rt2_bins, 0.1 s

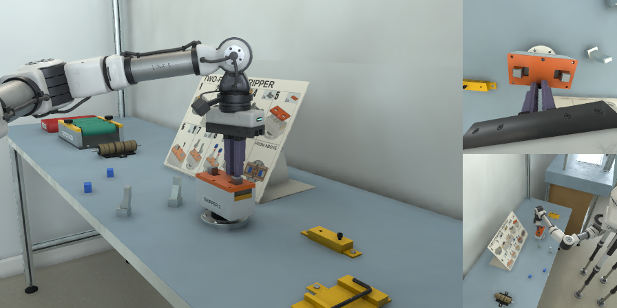R 751 95 904, 0 0 -100, -33 94 0, 9. Base. Camera 263 -594 1141, 55 80 -24, 82 -57 0

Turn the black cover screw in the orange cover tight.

0 128 128 128 128 128 90 254 128 128 128
